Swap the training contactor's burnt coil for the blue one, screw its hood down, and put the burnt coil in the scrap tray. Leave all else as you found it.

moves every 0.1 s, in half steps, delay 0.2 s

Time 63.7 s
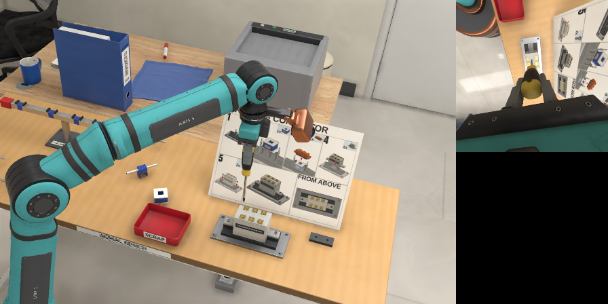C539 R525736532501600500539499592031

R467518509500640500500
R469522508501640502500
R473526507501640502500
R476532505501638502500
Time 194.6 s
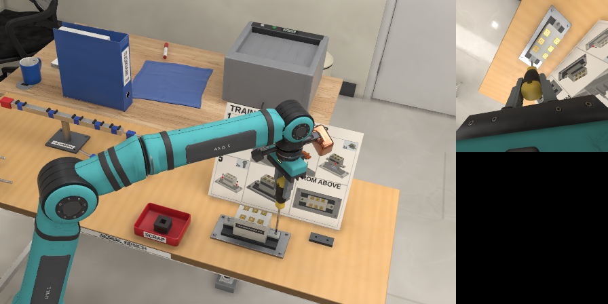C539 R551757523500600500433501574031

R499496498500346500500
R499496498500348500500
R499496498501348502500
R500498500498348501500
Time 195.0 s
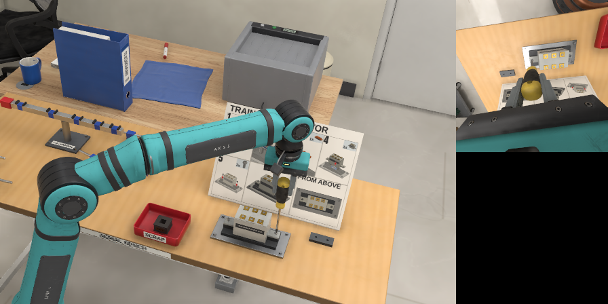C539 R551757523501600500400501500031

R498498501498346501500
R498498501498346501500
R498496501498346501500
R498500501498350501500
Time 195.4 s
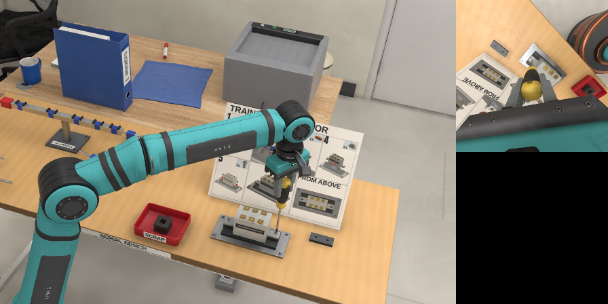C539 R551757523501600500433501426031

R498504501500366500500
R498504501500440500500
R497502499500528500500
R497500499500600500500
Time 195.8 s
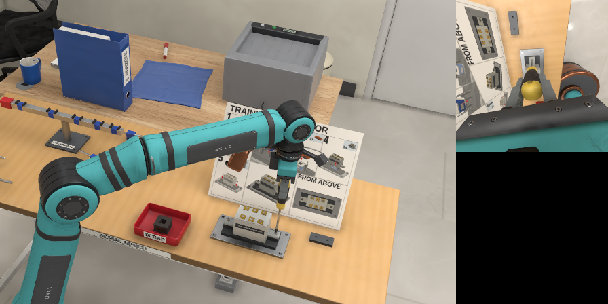C539 R552758524500600500497500400031

R497500497500634500500
R497502497500648500500
R497500497500652500500
R495500498500654500500
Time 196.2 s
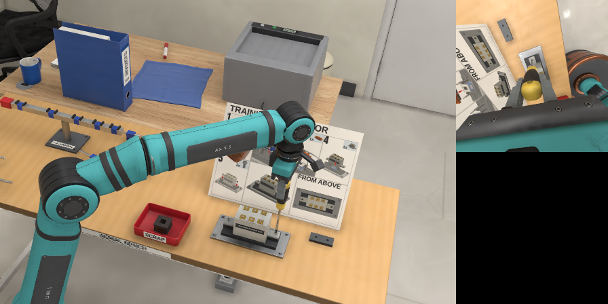C539 R552758524500600500442500419031

R495500498500654500500
R495500498502654499500
R495498498502652499500
R495500498502652499500
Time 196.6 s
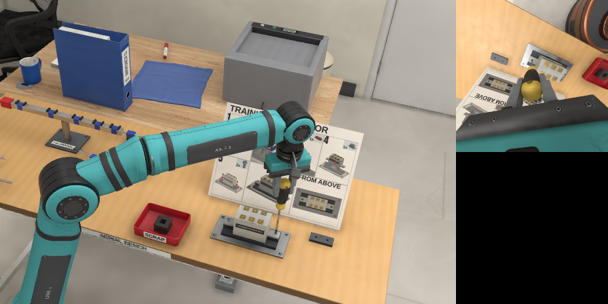C539 R551758523500600500401500489031

R493500499500654500500
R494498500500654500500
R494498500500654500500
R496498501500652500500
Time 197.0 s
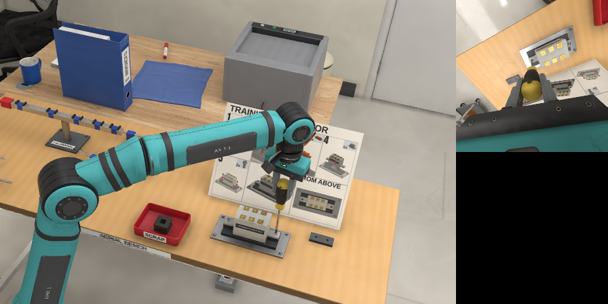C539 R551758523500600500425500566031

R496500501500652500500
R496498501500652500500
R496498501500654500500
R496498501500654500500
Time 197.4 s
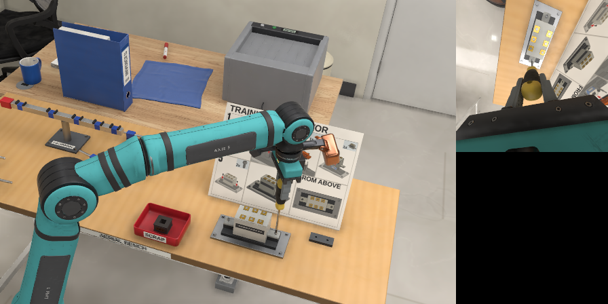C539 R551758524500600500498500600031

R496500501500654500500
R498498501500652500500
R498498501500652500500
R500498500501652502500
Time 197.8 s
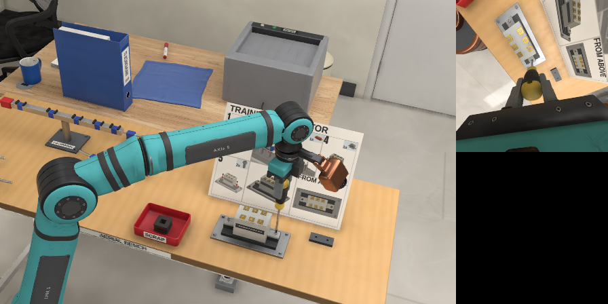C539 R551758524501600500573499569031

R500498500501654502500
R500498500501654502500
R500498500500646500500
R500498500500606500500
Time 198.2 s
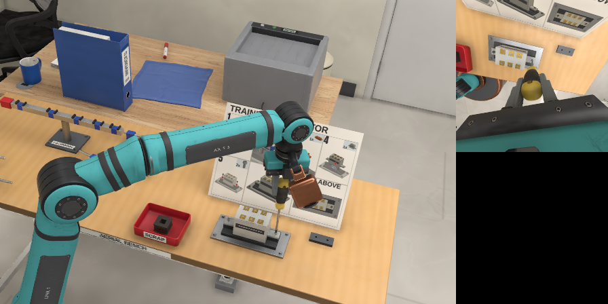C539 R551758524501600500600500492031

R499498498500562500500
hold
hold
hold
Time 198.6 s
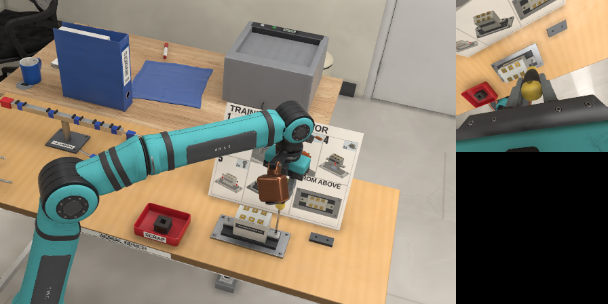C539 R551758524500600500586500449031

hold
R497494499
R497490499500492500500
R496488500500454500500
R496490500500408500500
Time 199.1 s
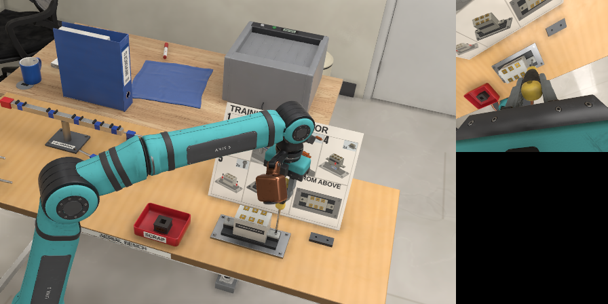C539 R551758524500600500586500448031

R494492500500372500500
R496496500499356498500
R495496498499350498500
R495496498499348498500
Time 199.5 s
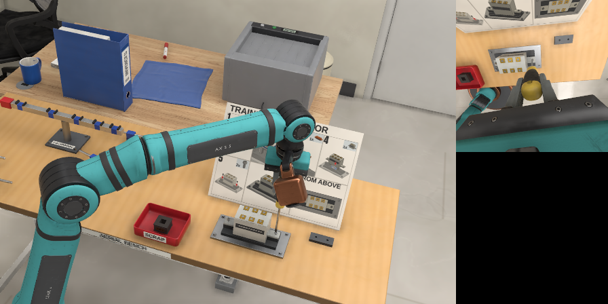C539 R551757524500600500600500502031

R495496498499348498500
R495496498500348500500
R497496497502348499500
R496496495502346499500
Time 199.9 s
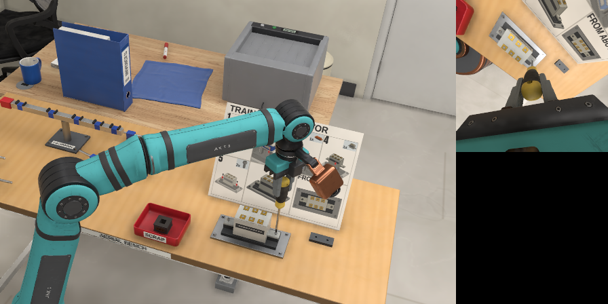C539 R551757524500600499566500575031

R498496494502346499500
R497496497500346500500
R497496497500348500500
R499496498500348500500
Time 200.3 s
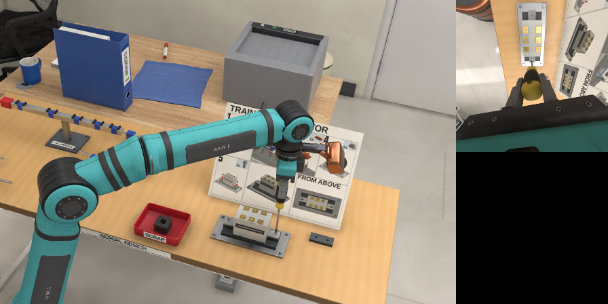C539 R551757524500600500489500599031

R499496496500348500500
R499496496500346500500
R499496498500346500500
R499496498500346500500
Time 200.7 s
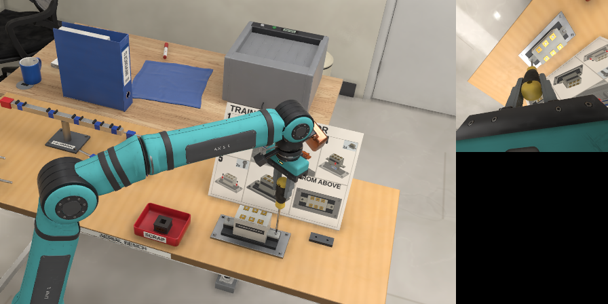C539 R551757523501600500419501559031

R500496500500348500500
R500498500500348500500
R500498500498348501500
R500498500498346501500
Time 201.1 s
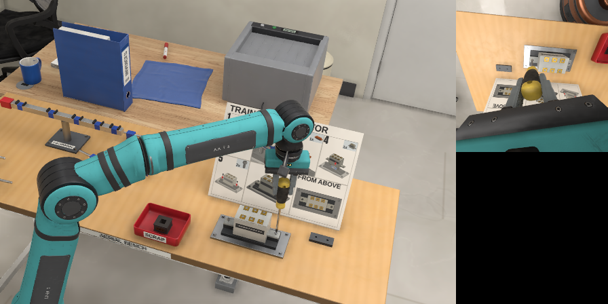C539 R551757523501600500402501480031

R498496501498346501500
R498496501498346501500
R498500501498350501500
R498504501498366501500
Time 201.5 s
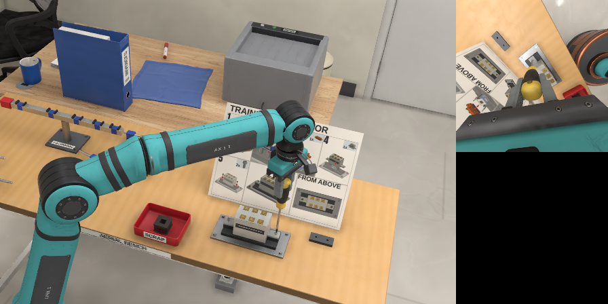C539 R552757524501600500449501414031

R498504501498440501500
R497504499500528500500
R497500497500600500500
R497500497500634500500
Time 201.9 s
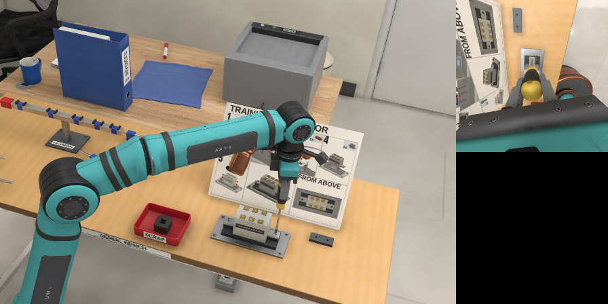C539 R552758524500600500492500400031

R497500497500648500500
R497500497500652500500
R494500496502654499500
R494500496502652499500
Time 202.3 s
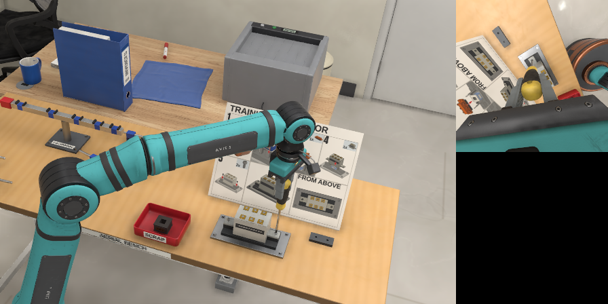C539 R552758524500600500426500433031

R495498498502652499500
R495498498500652500500
R496498500500654500500
R494500500500654500500
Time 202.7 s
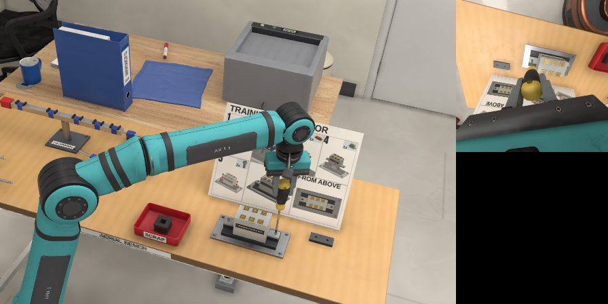C539 R551758523500600500400500509031

R494498500499654498500
R494498500499654498500
R496498500500652500500
R496500500500652500500
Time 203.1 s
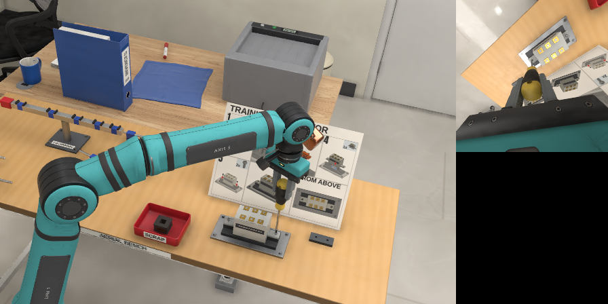C539 R551758524500600500440500580031

R496498501500652500500
R496498501500654500500
R497498503500654500500
R498498501500654500500
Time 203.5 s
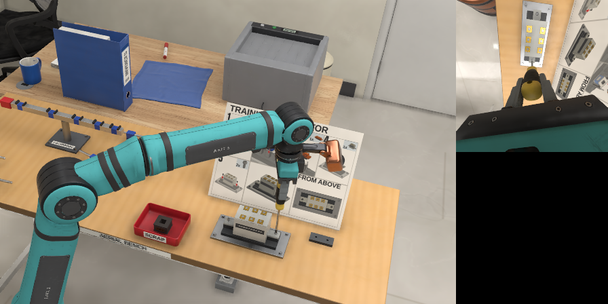C539 R551758524500600501519499598031

R498498501500654500500
R500498500500652500500
R500498500500652500500
R500498500500652500500
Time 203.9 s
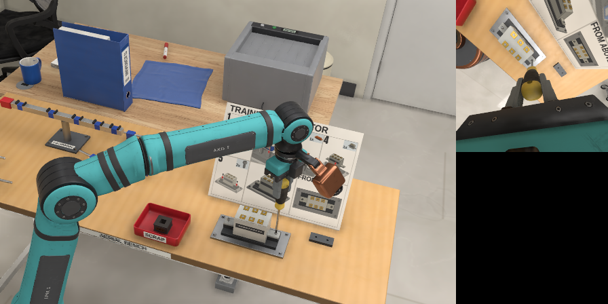C539 R551759524501600501585499552031

R500498500500654500500
R500498500500646500500
R499498498500608500500
hold
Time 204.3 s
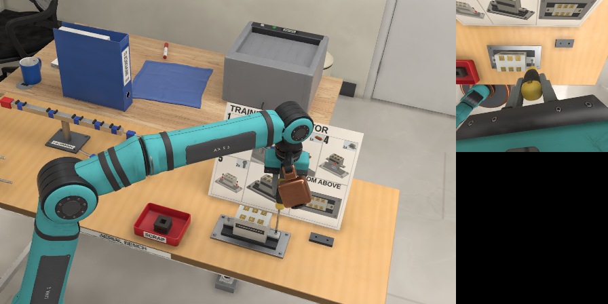C539 R551759524501600500596499472031

hold
R497498499500508500500
hold
hold
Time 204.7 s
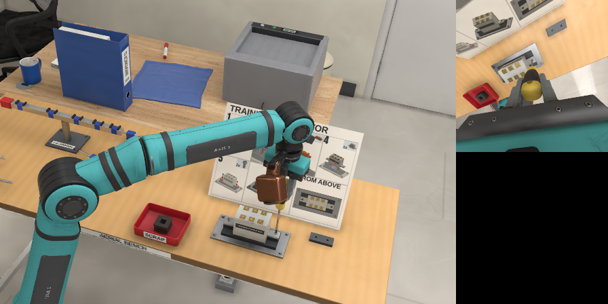C539 R551759524501600500585500448031

hold
R497494499
R497490499500492500500
R497488499500454500500
R496490500500408500500
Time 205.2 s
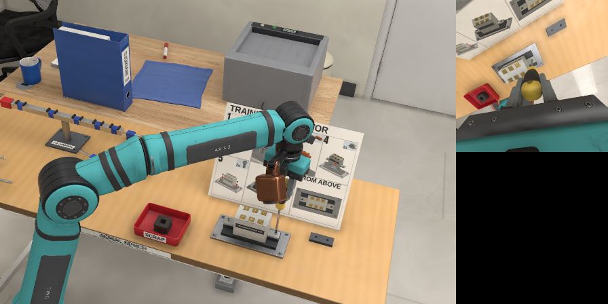C539 R551758524500600500586500448031

R495494498500372500500
R495496498500356500500
R495496498499350498500
R495496498499348498500
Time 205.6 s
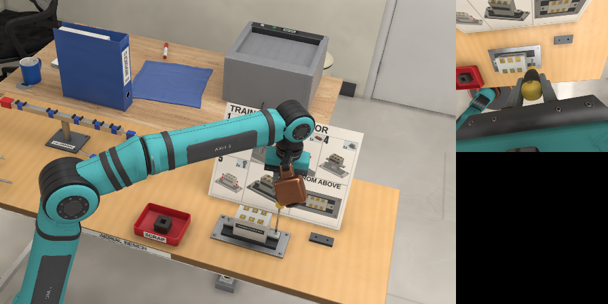C539 R551758524500600500600500502031

R495496498499348498500
R495496498500348500500
R497496497500348500500
R497496497500346500500
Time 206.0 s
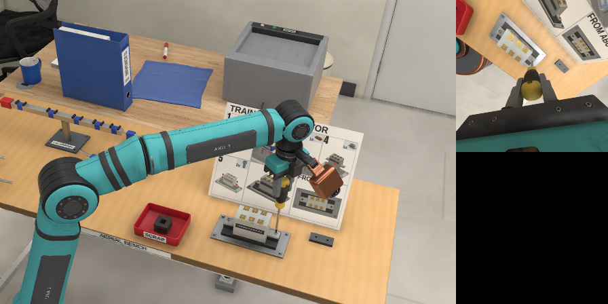C539 R551758524500600499566500575031

R497496497502346499500
R497496497502346499500
R499496496502346499500
R499496496500348500500
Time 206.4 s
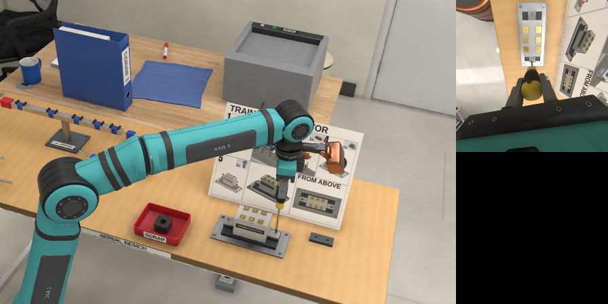C539 R551758524500600500489500599031

R499496496500348500500
R499496496500348500500
R499496498500346500500
R499496498500346500500
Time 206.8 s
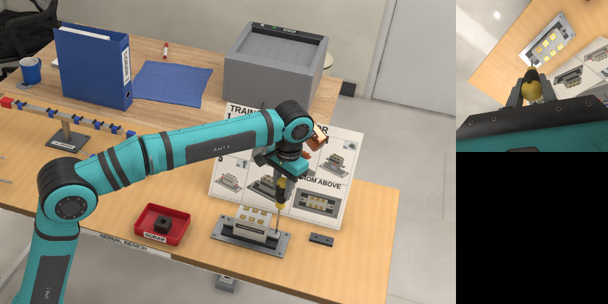C539 R551758523501600500419501559031

R500496500498346501500
R500496500498348501500
R500496500498348501500
R500498500498348501500
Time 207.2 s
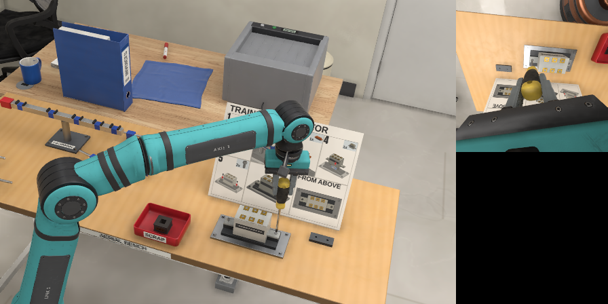C539 R551757523501600500402501480031

R498496501498346501500
R498498501498346501500
R498500501498348501500
R498504501498366501500
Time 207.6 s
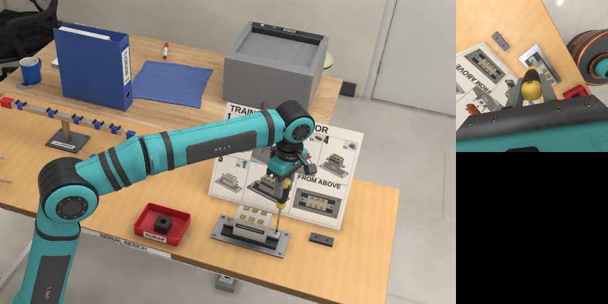C539 R552757524501600500449500414031

R497504499500442500500
R497504499500528500500
R497502497500600500500
R497500497500634500500
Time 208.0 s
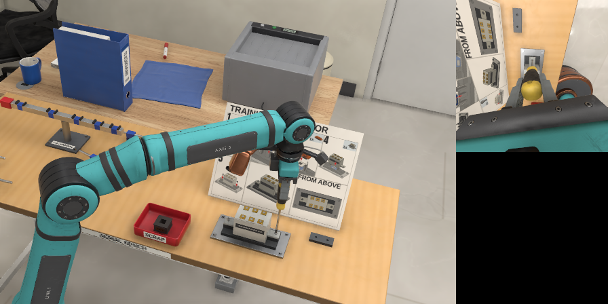C539 R552758524500600500492500400031

R497502497500648500500
R497500497500652500500
R495500498500654500500
R495500498502654499500
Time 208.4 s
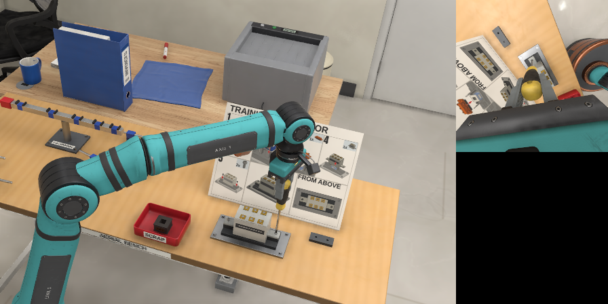C539 R552759524500600500426500433031

R495500498502654499500
R495498498502654499500
R495500498500654500500
R496500500500654500500
